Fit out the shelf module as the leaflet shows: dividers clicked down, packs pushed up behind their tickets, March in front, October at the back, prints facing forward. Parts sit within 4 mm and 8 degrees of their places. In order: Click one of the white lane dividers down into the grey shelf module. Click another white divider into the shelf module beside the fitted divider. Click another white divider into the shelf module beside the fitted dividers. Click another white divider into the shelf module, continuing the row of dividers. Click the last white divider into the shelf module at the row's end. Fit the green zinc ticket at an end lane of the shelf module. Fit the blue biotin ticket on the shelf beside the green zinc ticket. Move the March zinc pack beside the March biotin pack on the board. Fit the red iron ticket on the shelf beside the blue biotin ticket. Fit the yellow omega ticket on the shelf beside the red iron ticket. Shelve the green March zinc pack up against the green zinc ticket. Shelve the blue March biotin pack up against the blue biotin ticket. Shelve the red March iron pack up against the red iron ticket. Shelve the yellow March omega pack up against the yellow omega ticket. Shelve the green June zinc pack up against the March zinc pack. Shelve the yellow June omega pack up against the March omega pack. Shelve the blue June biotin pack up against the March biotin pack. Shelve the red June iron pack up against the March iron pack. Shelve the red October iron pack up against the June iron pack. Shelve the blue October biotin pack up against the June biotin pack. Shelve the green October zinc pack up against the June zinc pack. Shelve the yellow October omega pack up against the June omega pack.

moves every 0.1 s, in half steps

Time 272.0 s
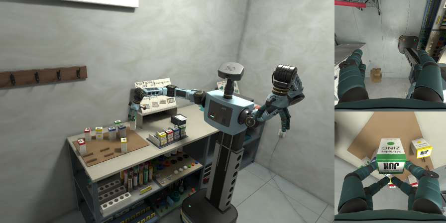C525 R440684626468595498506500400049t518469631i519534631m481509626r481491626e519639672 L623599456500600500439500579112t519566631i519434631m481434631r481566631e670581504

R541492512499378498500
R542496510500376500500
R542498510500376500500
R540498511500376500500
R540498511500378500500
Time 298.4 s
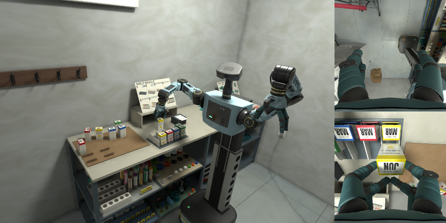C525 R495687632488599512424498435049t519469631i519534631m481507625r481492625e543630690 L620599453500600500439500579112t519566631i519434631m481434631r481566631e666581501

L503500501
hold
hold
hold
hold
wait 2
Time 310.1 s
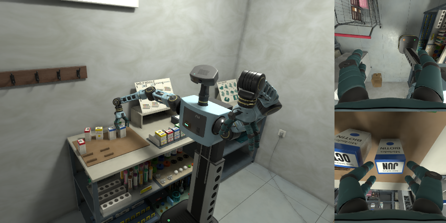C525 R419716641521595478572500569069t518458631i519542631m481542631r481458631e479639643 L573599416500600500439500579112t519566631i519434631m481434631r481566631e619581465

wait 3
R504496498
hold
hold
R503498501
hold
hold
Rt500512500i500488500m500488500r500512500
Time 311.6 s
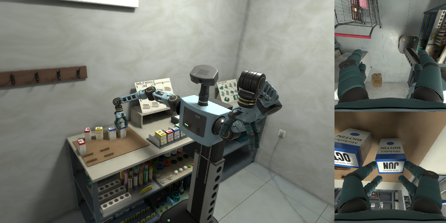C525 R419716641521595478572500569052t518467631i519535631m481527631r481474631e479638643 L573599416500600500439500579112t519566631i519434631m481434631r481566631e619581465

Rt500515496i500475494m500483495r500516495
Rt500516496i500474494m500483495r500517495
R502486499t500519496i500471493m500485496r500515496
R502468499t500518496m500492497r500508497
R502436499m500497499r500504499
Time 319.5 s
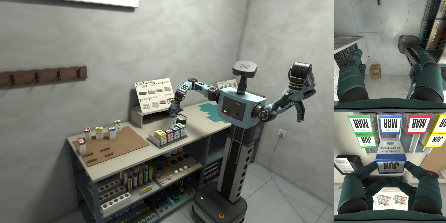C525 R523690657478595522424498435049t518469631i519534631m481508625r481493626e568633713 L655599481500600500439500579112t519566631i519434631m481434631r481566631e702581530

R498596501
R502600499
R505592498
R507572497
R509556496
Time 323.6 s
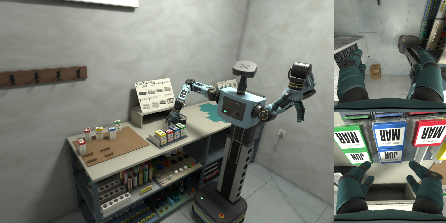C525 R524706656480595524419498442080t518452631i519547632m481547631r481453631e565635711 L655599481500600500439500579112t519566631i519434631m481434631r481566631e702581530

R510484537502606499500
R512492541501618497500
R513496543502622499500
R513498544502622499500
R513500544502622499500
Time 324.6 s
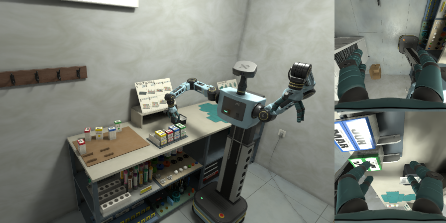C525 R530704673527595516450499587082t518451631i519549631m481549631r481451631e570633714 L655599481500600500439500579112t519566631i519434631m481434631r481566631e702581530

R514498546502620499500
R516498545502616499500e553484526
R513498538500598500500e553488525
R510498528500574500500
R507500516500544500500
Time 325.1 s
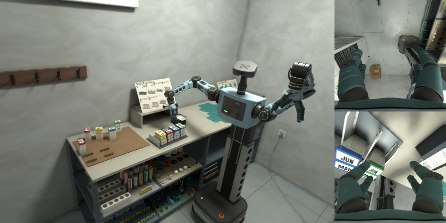C525 R532704681531595493524499597082t518451631i519549631m481549631r481451631e580630719 L655599481500600500439500579112t519566631i519434631m481434631r481566631e702581530

hold
hold
hold
hold
R503498501
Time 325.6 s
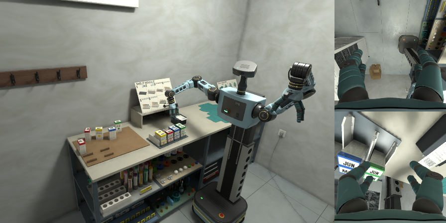C525 R533705682530595491532499595082t518451631i519549631m481549631r481451631e581629720 L655599481500600500439500579112t519566631i519434631m481434631r481566631e702581530

B501500500
B505500500
B510500500
B516500500
B521500500
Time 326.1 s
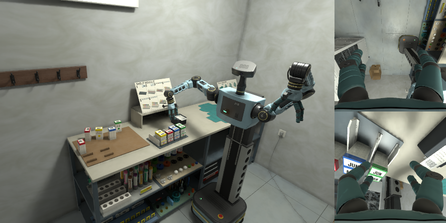C525 R529704679530595491532499595082t518451631i519549631m481549631r481451631e578629718 L652599479500600500439500579112t519566631i519434631m481434631r481566631e699581527

B526500500
B531500500
B536500500
B541500500
B545500499
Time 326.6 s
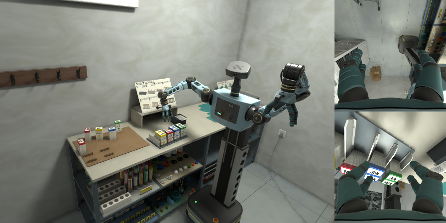C525 R515704668530595491532499595082t518451631i519549631m481549631r481451631e565629707 L637599468500600500439500579112t519566631i519434631m481434631r481566631e685581517

B549500499
B552500500
B555501500
B558501500
B561500499
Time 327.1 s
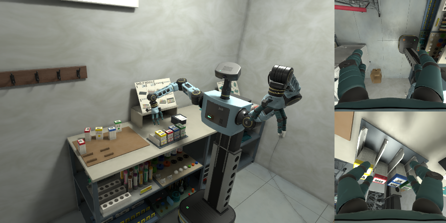C525 R492704650530595491532499595082t518451631i519549631m481549631r481451631e543629690 L615599450500600500439500579112t519566631i519434631m481434631r481566631e663581500

B564500500
B565500500
B566500500
B567500499
B568500499
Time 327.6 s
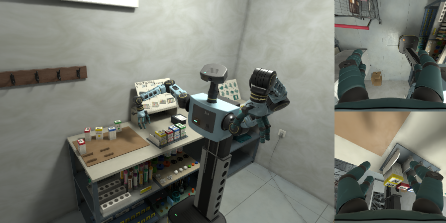C525 R465704630530595491533499595082t518451631i519549631m481549631r481451631e516629670 L586599429500600500439500580112t519566631i519434631m481434631r481566631e636581479

B567500499
B567500500
B566501500
B564500500
B562500499
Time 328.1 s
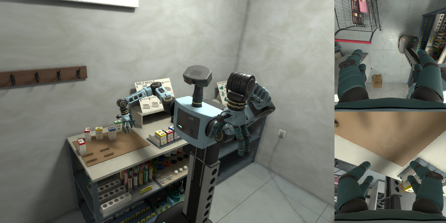C525 R437704608530595491533499595082t518451631i519549631m481549631r481451631e489629649 L559599407500600500439500580112t519566631i519434631m481434631r481566631e608581458

B560500500
B558501500
B555500500
B551500499
B547500500
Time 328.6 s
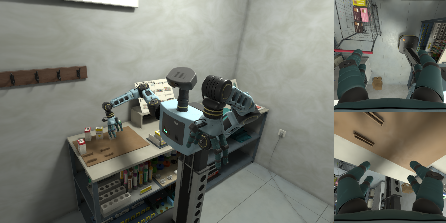C525 R415704591530595491533499594082t518451631i519549631m481549631r481451631e466629631 L536599390500600500440500580112t519566631i519434631m481434631r481566631e585581440

B543500500
B539500500
B534500499
B529500500
B524500500
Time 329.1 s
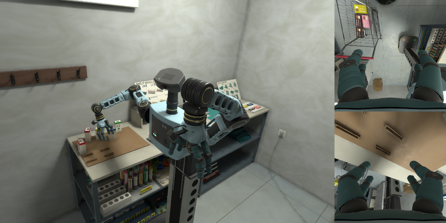C525 R400704580530595491533499594082t518451631i519549631m481549631r481451631e450629619 L521599379500600500440500580112t519566631i519434631m481434631r481566631e569581428

B519500500
B513500500
B508500500
hold
hold
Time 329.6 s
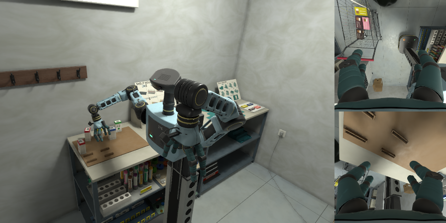C525 R396704577530595491533499594082t518451631i519549631m481549631r481451631e445629615 L517599376500600500440500580112t519566631i519434631m481434631r481566631e564581424

hold
hold
hold
R489500509500518500500
R476500524500538500500
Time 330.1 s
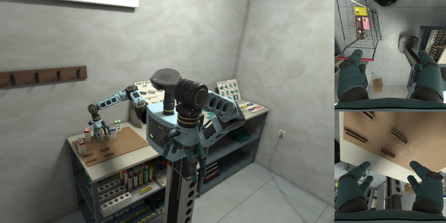C525 R395704578530595489537499593082t518451631i519549631m481549631r481451631e445629615 L517599376500600500440500580112t519566631i519434631m481434631r481566631e564581424

R459498545500568500500
R444498560501590502500
R431500570501606502500
R426500575501614502500e501508502
R424500576501618502500
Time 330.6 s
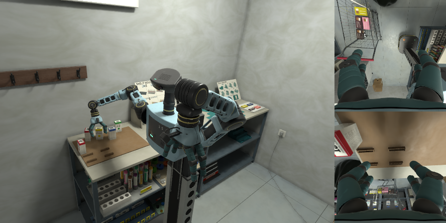C525 R382705590517595473586498551082t518451631i519549631m481549631r481451631e445629615 L517599376500600500440500580112t519566631i519434631m481434631r481566631e564581424

R422498575501620502500
R423498574502622504500
R423498574502622504500
R423498574502622504500
R423498574501620502500e489504494
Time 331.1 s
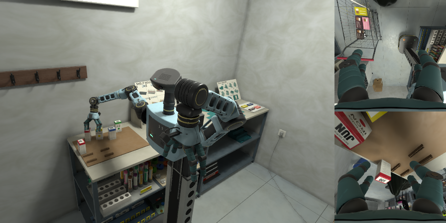C525 R367705603494595469597499476082t518451631i519549631m481549631r481451631e444630615 L517599376500600500440500580112t519566631i519434631m481434631r481566631e564581424

R423498572503620501500e481506491
R422500570503620501500e473508488
R424504569503618501500e464508483
R426508566503612503500
R442520552503592503500
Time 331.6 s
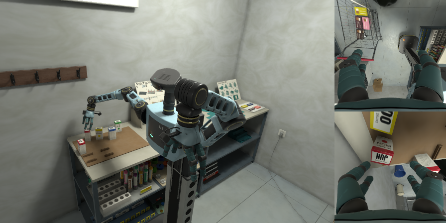C525 R350706619473595486541499409082t518451631i519549631m481549631r481451631e437632612 L517599376500600500440500580112t519566631i519434631m481434631r481566631e564581424

R459528536503566503500
R478524519502538504500
R491514509
R499504503501506502500
R503500501
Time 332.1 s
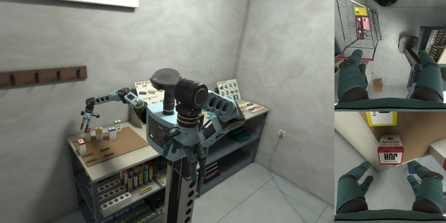C525 R345709623470595494520500402082t518451631i519549631m481549631r481451631e433634609 L517599376500600500440500580112t519566631i519434631m481434631r481566631e564581424

hold
hold
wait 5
R505512498t500512500i500489500m500489500r500512500
R508526499
R508536499t500512500i500489500m500489500r500512500
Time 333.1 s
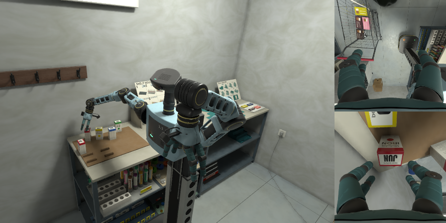C525 R345711623470595494520500402067t518459631i519542632m481542632r481458631e433634609 L517599376500600500440500580112t519566631i519434631m481434631r481566631e564581424

R504534500t500512500i500489500m500489500r500512500
R503524501t500512500i500488500m500488500r500512500
Rt500512500i500488500m500488500r500512500
R504504498t500501499i500498499m500499499r500501499
Rt500506498i500489498m500494498r500506498
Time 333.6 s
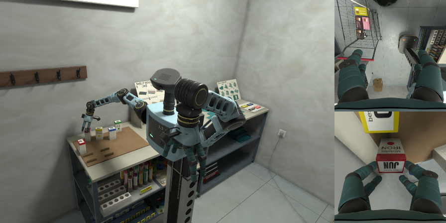C525 R346716623470595494520500402052t518468632i519536632m481528631r481473631e431635608 L517599376500600500440500580112t519566631i519434631m481434631r481566631e564581424

Rt500512497i500479495m500486496r500514496
Rt500517496i500474494m500480494r500520494
Rr500516495
Rt500519496i500473493m500489496r500511496
Rm500495499r500505499
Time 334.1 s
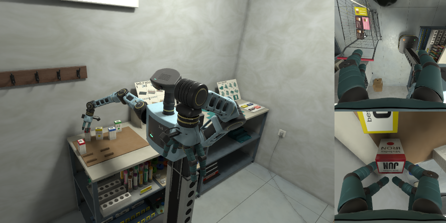C525 R346716623470595494520500402049t518468630i519534631m481511626r481491625e431635608 L517599376500600500440500580112t519566631i519434631m481434631r481566631e564581424

R502496499m500498500r500502500
R502482499
R502460499
R502424499
R504390498
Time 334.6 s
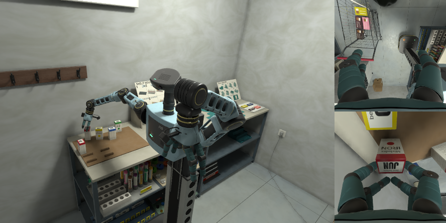C525 R346711623470595494520500402049t518469631i519534631m481509625r481492625e433633609 L517599376500600500440500580112t519566631i519434631m481434631r481566631e564581424

R506362495500492500500
R508352490500480500500e528480514
R516372477500448500500e517490510
R523406463500418500500e507502506
R529448452500394500500
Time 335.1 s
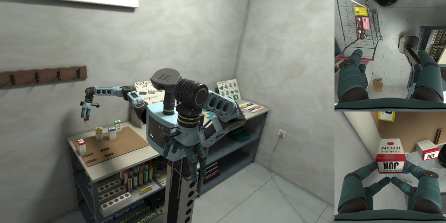C525 R348686619472595488541501409049t518469631i519534631m481509625r481492625e438629612 L517599376500600500440500580112t519566631i519434631m481434631r481566631e564581424

R531474447500384500500
R532490444499380498500
R532496444497380499500
R531498442497380499500
R531498442497382499500
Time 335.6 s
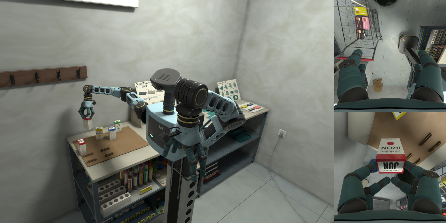C525 R354683608490595471595500469049t518469631i519534631m481509625r481493625e435631610 L517599376500600500440500580112t519566631i519434631m481434631r481566631e564581424

R531498442500382500500
R531498442500382500500
R533498441500380500500
R533498441499382498500
R533498441499382498500
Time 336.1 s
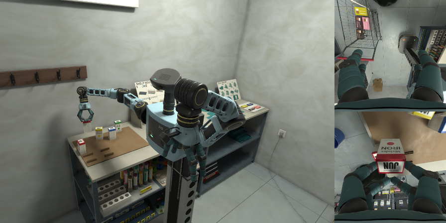C525 R360683596515595474587500550049t518469631i519534631m481509625r481493625e429633606 L517599376500600500440500580112t519566631i519434631m481434631r481566631e564581424

R533498441499382498500
R533498441499382498500
R535498441499382498500
R535498441499382498500
R535498441499382498500
